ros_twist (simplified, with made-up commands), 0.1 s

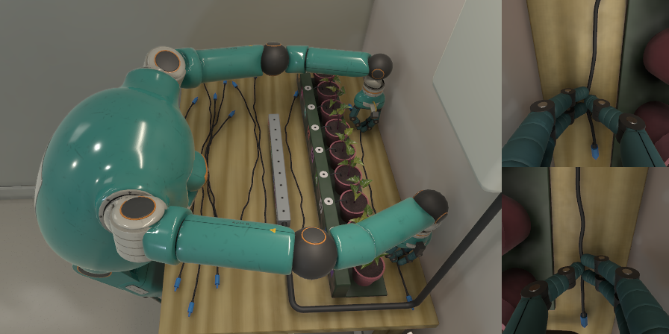R 668 -183 27, 0 0 -100, 99 12 0, 0, tips 0 -10 147, 12 2 148, -12 3 148. L 667 280 25, 0 0 -100, -100 7 0, 0, tips 0 7 147, 12 -4 148, -12 -5 148. Base. Camera 281 -652 1009, 2 62 -78, 100 -4 -1

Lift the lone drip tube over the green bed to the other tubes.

right_twist: {linear: {x: 0.002, y: 0.045, z: 0.153}, angular: {x: 0.00, y: 0.00, z: 0.00}}
right_gripper: {position: 0.001}
right_thumb: {thumb_x: 0.000, thumb_y: 0.000, thumb_z: 0.000}
right_index: {index_x: 0.000, index_y: -0.010, index_z: -0.005}
right_middle: {middle_x: 0.000, middle_y: -0.019, middle_z: -0.005}
left_twist: {linear: {x: 0.003, y: 0.043, z: 0.156}, angular: {x: 0.00, y: 0.00, z: 0.00}}
left_gripper: {position: 0.000}
left_thumb: {thumb_x: 0.000, thumb_y: -0.098, thumb_z: -0.074}
left_index: {index_x: 0.000, index_y: 0.080, index_z: -0.054}
left_middle: {middle_x: 0.000, middle_y: 0.081, middle_z: -0.055}
cmd_vel: {linear: {x: 0.000, y: 0.000}, angular: {z: 0.00}}
